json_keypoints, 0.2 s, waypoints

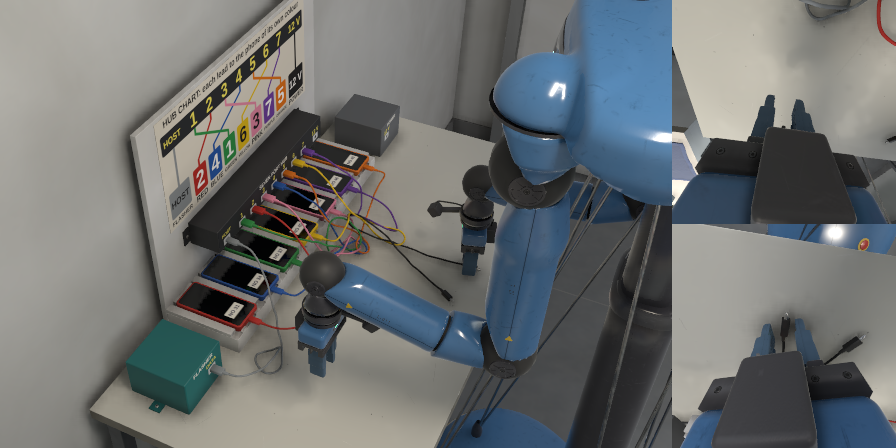R 243 -197 794, 0 0 -100, -31 95 0, 31. L 370 263 893, 0 0 -100, 1 -100 0, 27. Base. Camera -80 1157 2106, 32 -68 -66, -90 -44 1
{"right": {"points": [242.9, -197.4, 913.9, 250.4, -221.7, 793.9, 234.8, -172.9, 793.9]}, "left": {"points": [369.7, 263.0, 1012.5, 370.3, 239.2, 892.6, 369.9, 286.0, 892.4]}, "base": [0.0, 0.0, 0.000]}

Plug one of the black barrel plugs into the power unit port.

{"right": {"points": [242.9, -197.4, 913.6, 245.6, -207.0, 793.6, 239.6, -187.6, 793.6]}, "left": {"points": [369.9, 263.3, 1012.4, 370.4, 239.5, 892.5, 370.0, 286.3, 892.3]}, "base": [0.0, 0.1, 0.000]}
